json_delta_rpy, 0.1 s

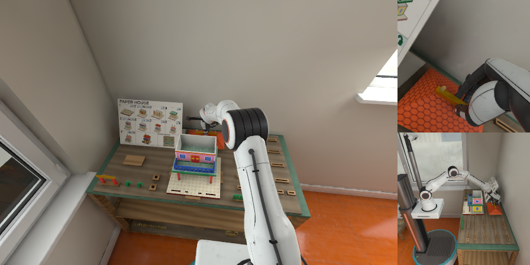R 822 204 844, 0 0 -100, 100 1 0, 8, tips 21 49 176, 33 78 178, 9 79 178, -14 58 85, -30 57 77. Base. Camera 24 166 1615, 71 8 -70, 11 -99 0

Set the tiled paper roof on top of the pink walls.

{"arm": {"position": {"x": 0.1, "y": -0.1, "z": 4.6}, "grip": 0.00, "ring": {"ring_x": -0.4, "ring_y": 0.3, "ring_z": -1.9}, "little": {"little_x": -0.5, "little_y": 0.6, "little_z": -1.6}}}
